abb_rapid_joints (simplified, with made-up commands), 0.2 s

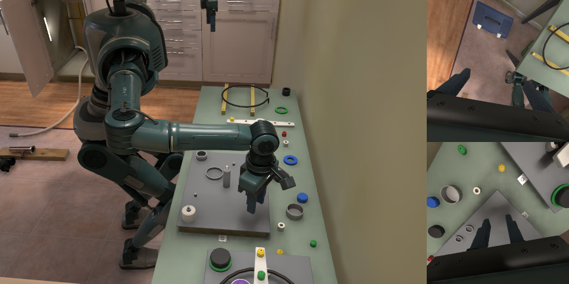R joints 100 93 -103 87 -90 87 -139, 349 -587 98, 0 1 -100, -72 -69 0, 33. L joints -17 114 26 106 113 -90 25, 387 402 250, 0 0 -100, 0 -100 0, 110. Torso joints 273. Base. Camera 145 -1172 741, 13 80 -59, 99 -16 0
T_ROB_R: MoveAbsJ [99.7,93.0,-103.2,87.4,-90.0,86.8,-139.3], v10, fine, tool0;
T_ROB_R: g_MoveTo 32.5;
T_ROB_L: MoveAbsJ [-17.2,113.6,25.5,105.9,113.4,-90.1,24.7], v10, fine, tool0;
T_ROB_L: g_MoveTo 110.0;
Set_torso [273.4];
Set_base [0.0,0.0,0.0];

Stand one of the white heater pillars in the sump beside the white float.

T_ROB_R: MoveAbsJ [95.3,83.2,-105.2,75.4,-87.0,80.4,-141.9], v300, fine, tool0;
Set_base [-0.1,-0.1,0.0];
